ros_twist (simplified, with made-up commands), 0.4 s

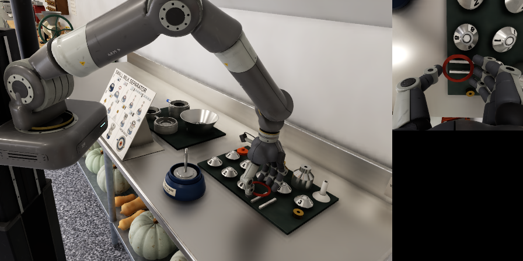R 659 130 73, 2 2 -100, 74 67 3, 71, tips 0 -47 176, 30 42 178, 0 48 179, -30 41 178. Base. Camera 489 -637 620, -6 90 -44, 99 9 6

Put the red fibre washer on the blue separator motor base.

twist: {linear: {x: -0.189, y: 0.025, z: 0.118}, angular: {x: 0.00, y: 0.00, z: 0.00}}
gripper: {position: 0.057}
thumb: {thumb_x: 0.000, thumb_y: 0.000, thumb_z: 0.000}
index: {index_x: 0.000, index_y: 0.000, index_z: 0.000}
middle: {middle_x: 0.000, middle_y: 0.000, middle_z: 0.000}
ring: {ring_x: 0.000, ring_y: 0.000, ring_z: 0.000}
cmd_vel: {linear: {x: 0.000, y: 0.000}, angular: {z: 0.000}}
